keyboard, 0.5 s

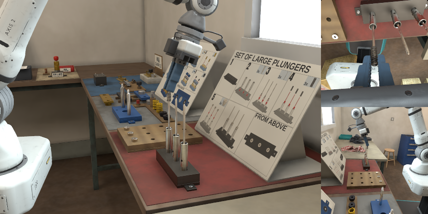R 21 188 899, -36 92 -11, 29 0 -96, 11. Camera 392, 0 26 97, 100 2 0

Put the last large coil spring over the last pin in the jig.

> a1 f73 w1 x11
